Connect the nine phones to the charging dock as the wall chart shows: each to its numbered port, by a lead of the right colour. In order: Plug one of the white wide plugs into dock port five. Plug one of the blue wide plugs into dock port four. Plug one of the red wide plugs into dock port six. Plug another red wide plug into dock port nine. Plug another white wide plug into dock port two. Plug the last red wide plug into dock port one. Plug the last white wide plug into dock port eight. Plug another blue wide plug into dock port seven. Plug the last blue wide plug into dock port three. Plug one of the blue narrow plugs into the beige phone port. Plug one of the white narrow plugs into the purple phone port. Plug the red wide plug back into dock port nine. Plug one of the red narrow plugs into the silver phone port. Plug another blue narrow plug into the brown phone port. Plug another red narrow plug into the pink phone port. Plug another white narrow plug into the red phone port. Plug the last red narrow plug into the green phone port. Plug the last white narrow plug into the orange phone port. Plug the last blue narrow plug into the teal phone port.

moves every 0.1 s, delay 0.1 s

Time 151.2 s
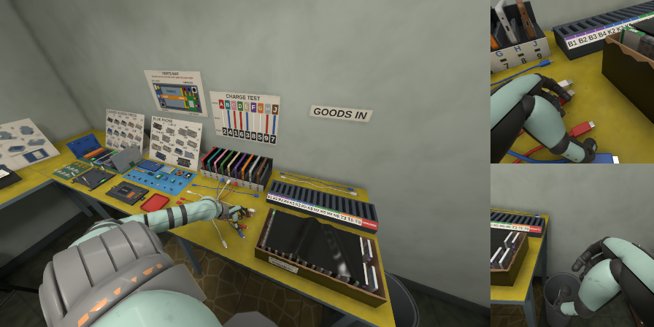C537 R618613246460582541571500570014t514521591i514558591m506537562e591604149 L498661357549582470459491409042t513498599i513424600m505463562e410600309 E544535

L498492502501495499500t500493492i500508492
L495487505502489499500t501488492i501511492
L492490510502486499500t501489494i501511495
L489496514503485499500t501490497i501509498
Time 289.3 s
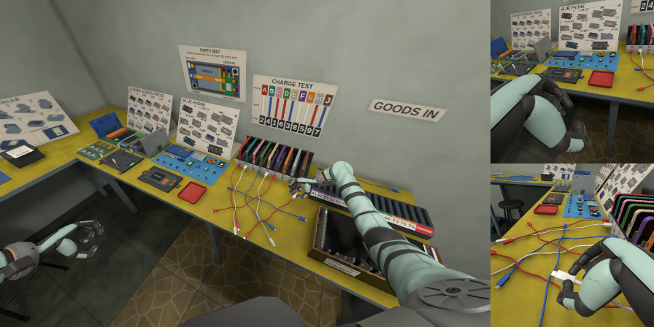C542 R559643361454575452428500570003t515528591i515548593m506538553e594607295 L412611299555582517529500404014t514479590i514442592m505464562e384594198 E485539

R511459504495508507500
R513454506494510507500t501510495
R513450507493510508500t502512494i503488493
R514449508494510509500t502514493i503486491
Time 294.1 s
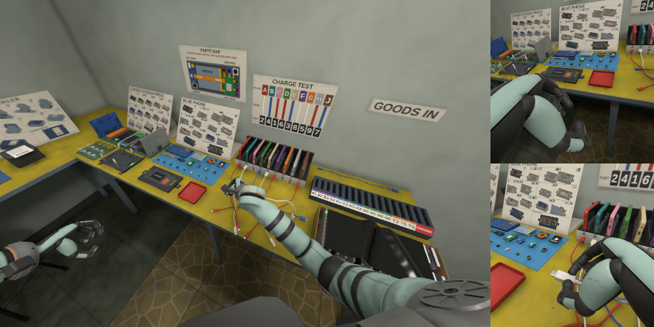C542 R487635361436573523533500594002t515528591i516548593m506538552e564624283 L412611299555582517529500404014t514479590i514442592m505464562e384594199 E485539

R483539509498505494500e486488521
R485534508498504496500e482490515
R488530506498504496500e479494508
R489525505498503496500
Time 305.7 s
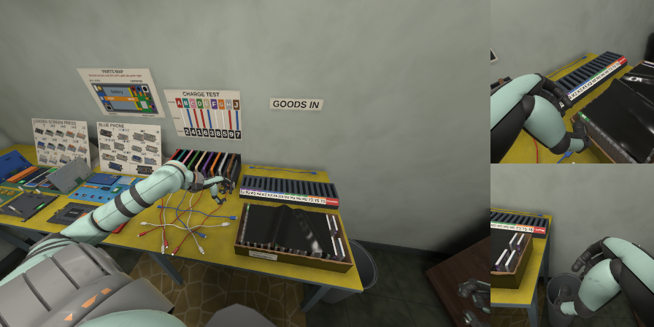C538 R613612267454582533558500581013t514521591i514558592m506537562e610591161 L493612345549582470448500415014t514479590i514442592m505464562e400596299 E534536

hold
hold
hold
hold
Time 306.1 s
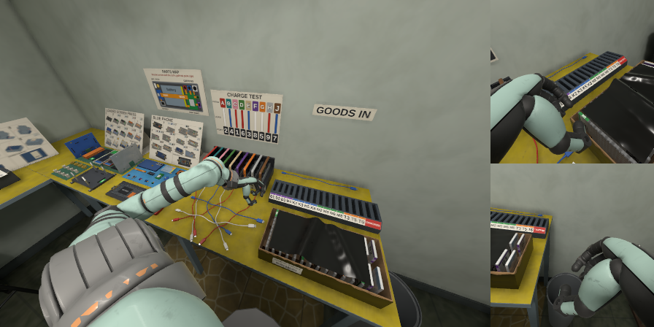C538 R618613248460582540571500571013t514521591i514558592m506537562e598592144 L512613345543582462434500424014t514479590i514442592m505464562e412596316 E543535

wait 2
L494509501500498500500
L487521502500495500500
L481532502500492500500
L478539503500491500500
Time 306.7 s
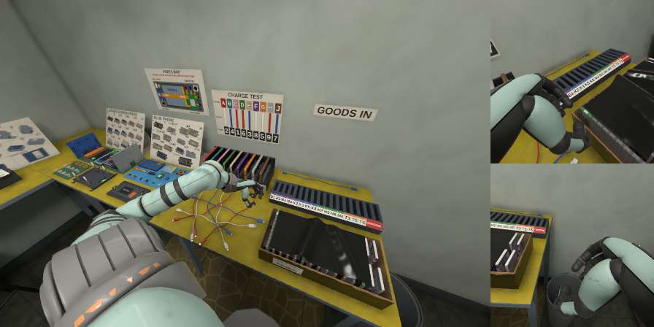C538 R618613248460582541571500570013t514521591i514558592m506537562e597592144 L510618346544582464437500422014t514479590i514442592m505464562e411598312 E543535

L476542504500490500500e496521461
L475543504500490500500e498520460
L473543505501490500500e499516463
L472541505501490501500e499512467
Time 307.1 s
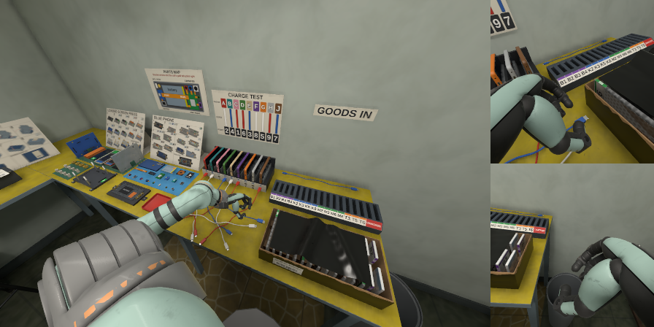C538 R618613248460582541571500570013t514521591i514558592m506537562e597592144 L500636348550581470449500414014t514479590i514442592m505464562e409607296 E543535

L473535504500491501500e500508473
L476528504500492500500
L490523501500494500500
L503519497500495501500
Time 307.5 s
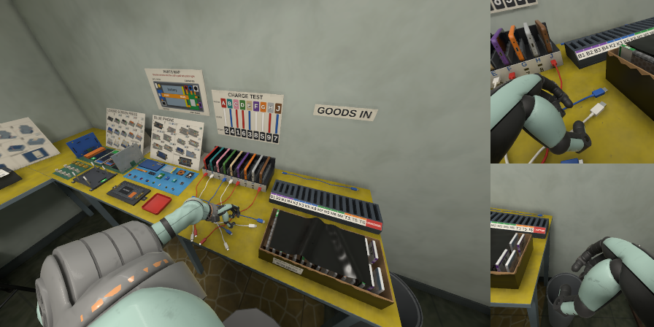C538 R618613248460582541571500570013t514521591i514558592m506537562e597592144 L489652351553582478461500408014t514479590i514442592m505464562e409611283 E543535

L506511497
hold
hold
hold
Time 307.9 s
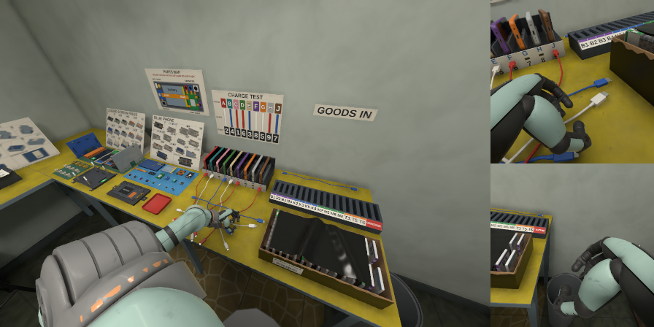C538 R618613248460582541571500570013t514521591i514558592m506537562e597592144 L490658350554582480465500406014t514479590i514442592m505464562e412614281 E543535

hold
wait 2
L499499501
hold
hold
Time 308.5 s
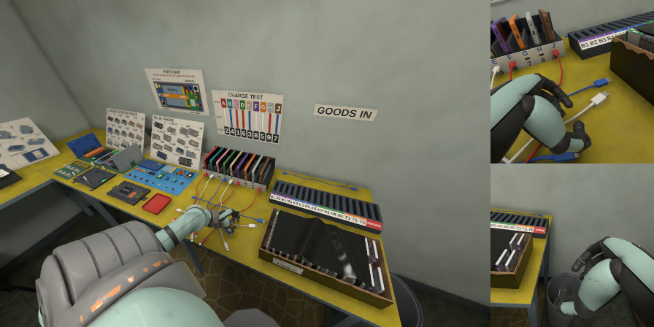C538 R618613248460582541571500570013t514521591i514558592m506537562e597592144 L490658350554582480465500406014t514479590i514442592m505464562e412614281 E543535

hold
L509502502500495500500
L519506504500489499500
L524508505500486499500
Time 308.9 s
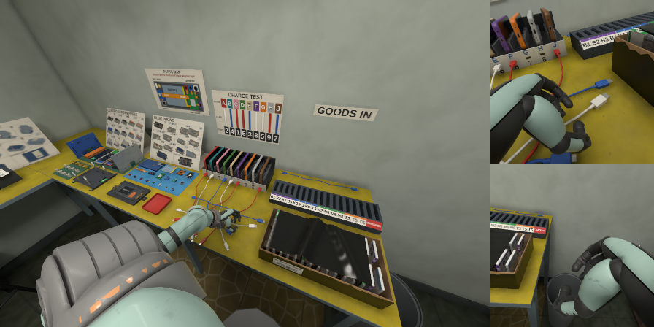C538 R618613248460582541571500570013t514521591i514558592m506537562e598592144 L493659351555582483470500405014t514479590i514442592m505464562e414616280 E543535

L525509505501485500500
L522511504501487501500
L516512503500490500500
L509510502500495500500
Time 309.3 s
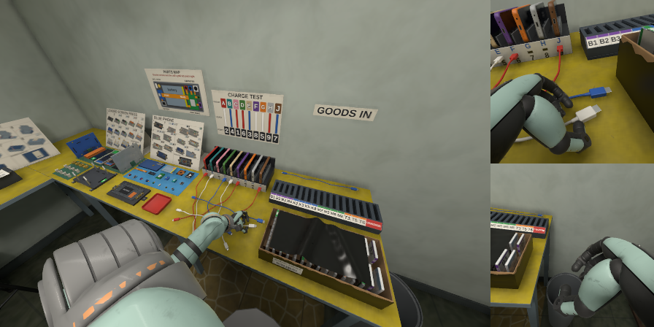C538 R618613248460582541571500570013t514521591i514558592m506537562e597592145 L502664353557582494490500401014t514479590i514442592m505464562e430626273 E543535

L503508500
L501504500
hold
hold
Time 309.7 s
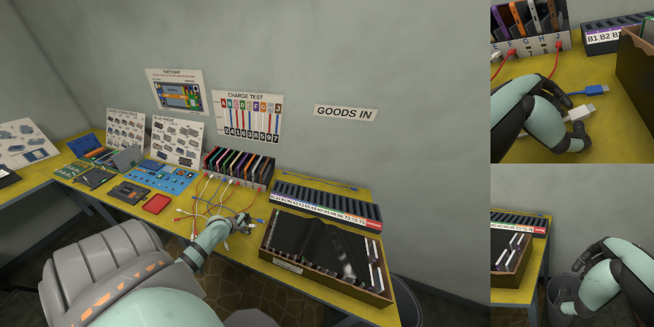C538 R618613248460582541571500570013t514521591i514558592m506537562e597592145 L504667354557582496492500400014t515479590i514442591m505464562e436628272 E543535

hold
Lt500498500i500502500
Lt500495500i500505500
hold
Li501504500
Li501504500
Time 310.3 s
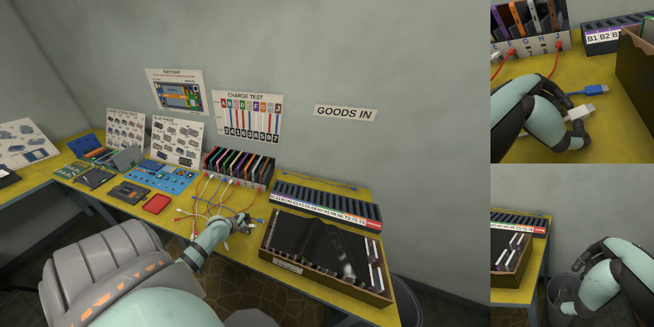C538 R618613248460582541571500570013t514521591i514558592m506537562e597592145 L504667354557582496493500400008t515476590i515446591m505464562e436628271 E543535

Li500504500
Lt499498500i500504500
Lt500496498i501505498m500500499
Lt501489495i502510494m500500497
Lt501484491i503515490
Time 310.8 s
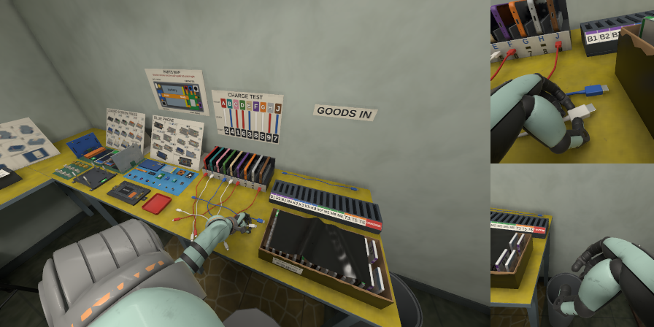C538 R618613248460582541571500570013t514521591i514558592m506537562e597592145 L504667354557582496493500400005t515474590i515449591m505464562e436628271 E543535

L499499500m500500497
L499496500t501483491i503516490m500500497
L498492500t501485492i502515491
L497487500t501489495i501511494m500500497
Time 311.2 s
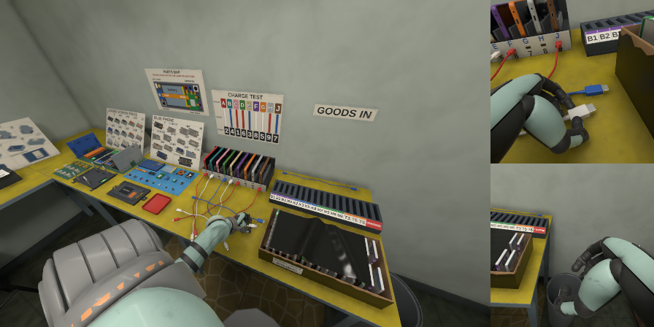C538 R618613248460582541571500570013t514521591i514558592m506537562e597592144 L504666354557582496493500400005t515473590i516449591m506464559e436628271 E543535

L495483500t500493497i500508496
L493482500m500500497
L492483501
L494489501m500500498
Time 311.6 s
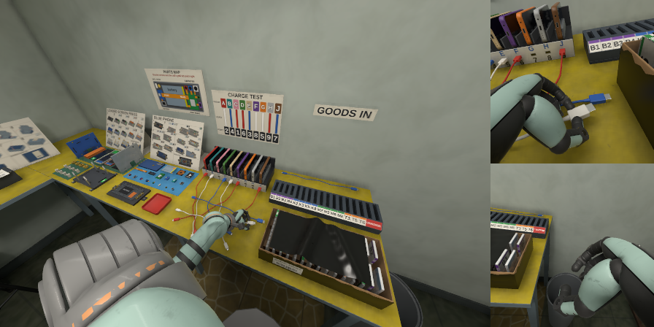C538 R618613248460582541571500570013t514521591i514558592m506537562e597592144 L502659354557582496493500400005t515474590i515449591m506464555e433627272 E543535

L498495500
hold
Lt501493497m500499499
hold
